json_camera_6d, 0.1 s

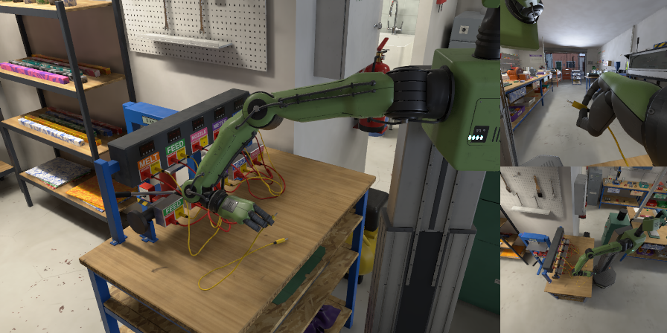R 53 157 1096, 77 57 28, 38 -7 -92, 0, tips 18 35 107, 19 56 108, 7 45 62, -11 44 55. Base. Camera 855, -3 -88 -47
{"arm": {"position": [0.053, 0.157, 1.096], "rotation": [0.505, -0.820, 0.269, 0.384, -0.066, -0.921], "gripper": 0.000, "thumb": [0.018, 0.035, 0.107], "index": [0.019, 0.056, 0.108], "middle": [0.007, 0.045, 0.062], "ring": [-0.011, 0.044, 0.055]}, "base": [0.000, 0.000, 0.000]}

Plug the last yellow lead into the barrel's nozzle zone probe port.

{"arm": {"position": [0.061, 0.162, 1.090], "rotation": [0.494, -0.827, 0.268, 0.386, -0.068, -0.920], "gripper": 0.000, "thumb": [0.021, 0.048, 0.099], "index": [0.021, 0.044, 0.100], "middle": [0.007, 0.045, 0.063], "ring": [-0.011, 0.044, 0.056]}, "base": [0.000, 0.000, 0.000]}
